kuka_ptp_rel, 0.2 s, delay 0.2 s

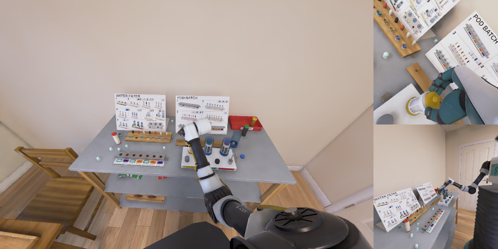R joints 24 4 95 0 -83 4, 556 -265 145, 0 -1 -100, 100 -9 0, 30, tips 15 21 125, 25 66 126, 7 67 126, -10 42 56, -22 42 51. Torso joints 461. Base. Head -22 40. Camera 71 -36 723, 71 -29 -64, -38 -93 0

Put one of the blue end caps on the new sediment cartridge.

PTP_REL {A1 1.85, A2 3.30, A3 4.23, A4 4.03, A5 -5.76, A6 -0.38}
GRIP(48.9)
SET_thumb({thumb_x -0.1, thumb_y 2.3, thumb_z 0.5})
SET_ring({ring_x 0.1, ring_y -0.5, ring_z 3.0})
SET_little({little_x 0.4, little_y -0.7, little_z 4.2})
